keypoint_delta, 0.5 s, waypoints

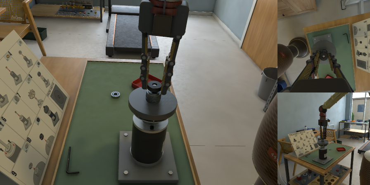R 57 296 470, -1 100 -2, -99 0 12, 32. Base. Camera 568, 4 57 82, 100 -6 0

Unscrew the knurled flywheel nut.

R502499500459501527542501479 B500500500
